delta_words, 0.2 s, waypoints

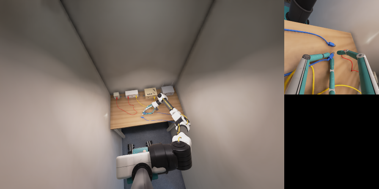R 23 1208 450, -74 56 -38, -64 -41 65, 22, tips 0 -13 200, 25 14 199, -9 7 199. Base. Camera 1226, 0 86 51, 100 0 0

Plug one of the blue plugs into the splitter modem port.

R up 1 close 15t500504499i498499500m500497499 B500500500
